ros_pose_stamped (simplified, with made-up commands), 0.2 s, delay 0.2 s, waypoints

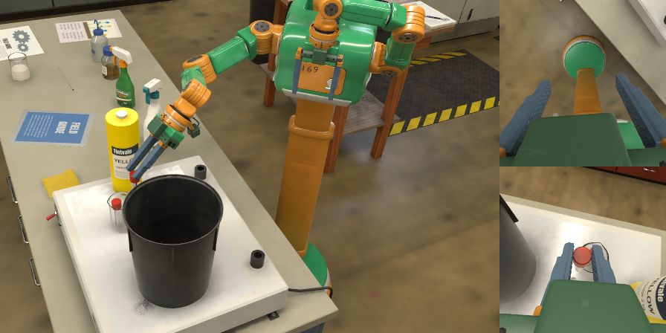R 559 -375 1060, 53 -47 -71, -67 -74 0, 21. L 279 -10 1186, 0 0 -100, 0 -100 0, 80. Camera 1461 18 1904, -76 -11 -64, -21 97 9
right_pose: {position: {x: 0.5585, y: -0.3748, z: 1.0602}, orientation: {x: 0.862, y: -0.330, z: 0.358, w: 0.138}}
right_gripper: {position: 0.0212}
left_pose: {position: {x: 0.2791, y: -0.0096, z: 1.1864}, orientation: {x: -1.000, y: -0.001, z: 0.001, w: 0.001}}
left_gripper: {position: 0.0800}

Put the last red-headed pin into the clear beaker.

right_pose: {position: {x: 0.5531, y: -0.3962, z: 1.0302}, orientation: {x: 0.863, y: -0.330, z: 0.358, w: 0.138}}
right_gripper: {position: 0.0000}
left_pose: {position: {x: 0.2792, y: -0.0091, z: 1.1863}, orientation: {x: -1.000, y: -0.001, z: 0.000, w: 0.000}}
